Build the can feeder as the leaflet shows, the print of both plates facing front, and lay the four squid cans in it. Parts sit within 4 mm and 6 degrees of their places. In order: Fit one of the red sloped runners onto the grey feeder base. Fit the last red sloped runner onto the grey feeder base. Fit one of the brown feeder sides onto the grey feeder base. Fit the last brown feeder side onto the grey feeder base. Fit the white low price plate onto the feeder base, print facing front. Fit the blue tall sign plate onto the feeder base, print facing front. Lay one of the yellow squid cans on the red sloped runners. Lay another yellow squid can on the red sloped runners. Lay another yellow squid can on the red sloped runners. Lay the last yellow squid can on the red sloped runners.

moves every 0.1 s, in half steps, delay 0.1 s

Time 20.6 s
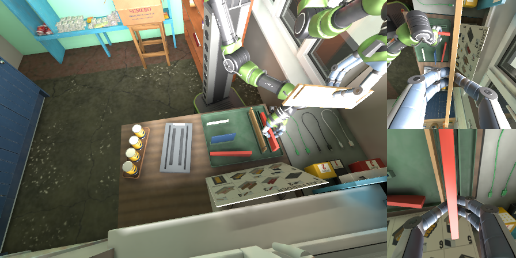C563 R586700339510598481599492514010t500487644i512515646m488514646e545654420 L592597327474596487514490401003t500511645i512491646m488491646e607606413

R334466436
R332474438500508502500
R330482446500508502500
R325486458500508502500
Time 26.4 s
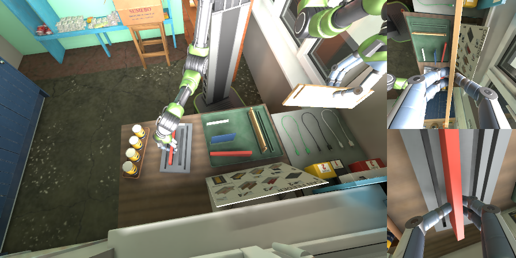C563 R460720329517596479598482497009t500493641i512519648m488520648e497660422 L592597327474596487514490401003t500511645i512491646m488491646e607606413

R498472508
R500466506t500513494i500484494m500484494
R502468504
R504478504
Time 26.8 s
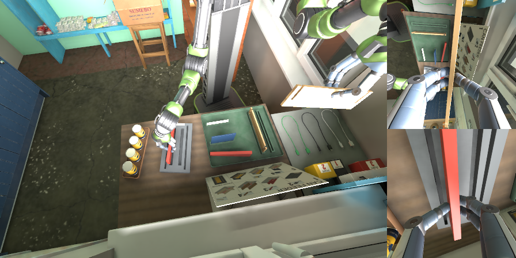C563 R459716330517596480598482497010t500490643i512517648m488517647e497661422 L591597326475596487513490401003t500511645i512491646m488491646e607606413

R502486502
hold
hold
hold
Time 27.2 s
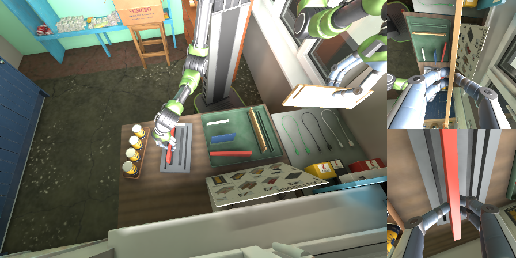C563 R459714330517596480598482497010t500490643i512517648m488517647e497660422 L592597327474596487514490401003t500511645i512491646m488491646e608606413

hold
Rt500514493i500485494m500486495
hold
hold
R506504502502498506500
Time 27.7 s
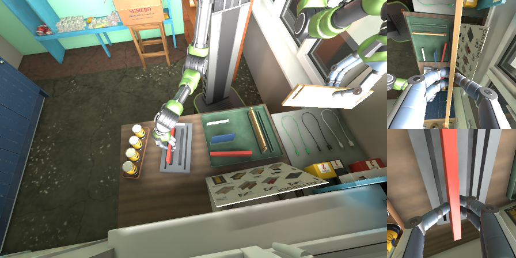C563 R459714330517596480598482497010t500490643i512517648m488517647e497660422 L592597327475596487514490401003t500511645i512491646m488491646e608606413

R508510502506498510500
R508512504506498510500
R506512504
R502512504
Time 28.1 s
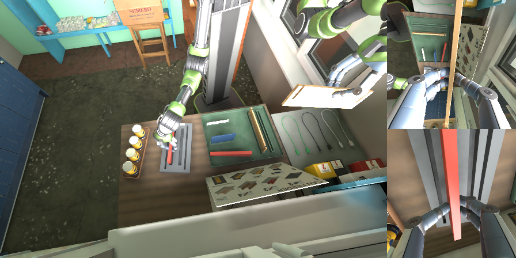C563 R460716330513598483599487497010t500490643i512517648m488517647e498660422 L592597326475596487514490401003t500511645i512491646m488491646e608606413

R502514502
R500510498t500515492i500486494
R500508496
R500506496498500500500
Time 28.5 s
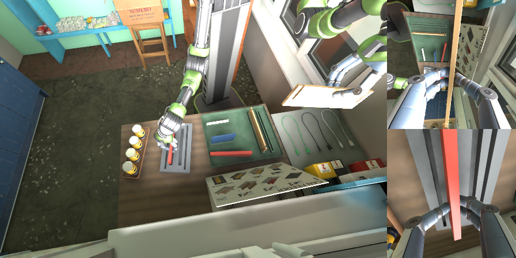C563 R460718330512598483599487497010t500490643i512517648m488517647e499660422 L592597327475596487514490401003t500511645i512491646m488491646e608606413

R502508500
R502512504496500500500
R502516508494500500500
R500518508
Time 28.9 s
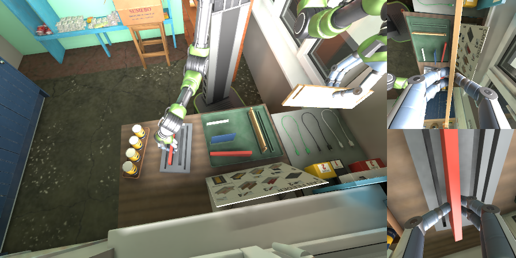C563 R460719329512597481599487498010t500492642i512518648m488518648e499660421 L592597327474596487514490401003t500511645i512491646m488491646e608606413

R500518508
hold
Rt500511495i500482494m500482494
hold
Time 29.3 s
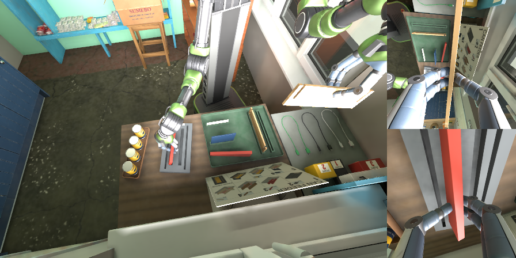C563 R460720329512597479599487498009t500494640i512520648m488521648e499661423 L592597327474596487514490401003t500511645i512491646m488491646e608606413

hold
R496512508500500496500
R492512508500500490500
R490512508500500488500
R490512508500500488500
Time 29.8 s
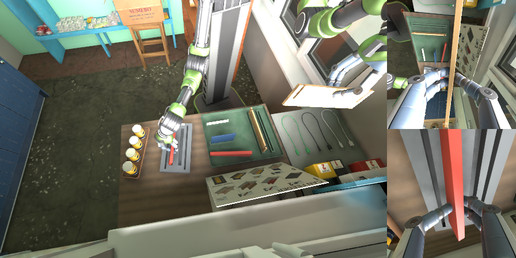C563 R460720329514597478599485499009t500494640i512520648m488521648e498661423 L592597327474596487514490401003t500511645i512491646m488491646e607606413

R490512508500500490500
Rt500509497m500480493
hold
R496514508502502500500
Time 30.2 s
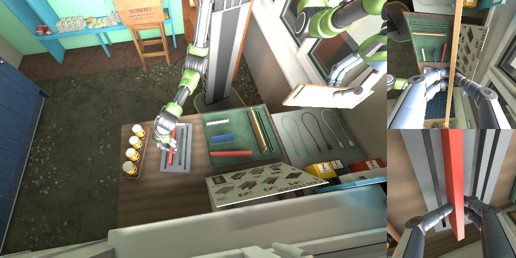C563 R459720329521595478598478499009t500494640i512520648m488521648e497660422 L592597327474596487514490401003t500511645i512491646m488491646e607606413

hold
hold
Rt500508498i500480493
hold
